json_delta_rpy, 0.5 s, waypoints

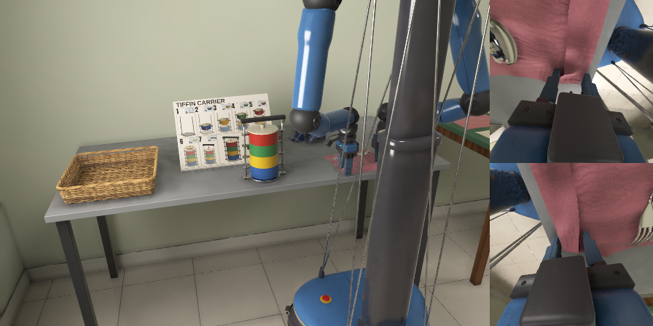R 219 -129 14, 0 0 -100, 100 -1 0, 44. L 220 32 13, 0 0 -100, -100 1 0, 44. Base. Camera -1108 702 715, 89 -17 -42, -21 -98 -4

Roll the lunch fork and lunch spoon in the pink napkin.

{"right": {"position": {"x": 8.8, "y": -0.1, "z": -1.2}, "rotation": {"roll": 0.0, "pitch": 0.1, "yaw": 0.0}, "grip": 0.21}, "left": {"position": {"x": 8.8, "y": 0.6, "z": -1.2}, "rotation": {"roll": -0.1, "pitch": 0.0, "yaw": 0.2}, "grip": 0.26}, "base": {"forward": 0.0, "left": 0.1, "turn_left": 0.0}}
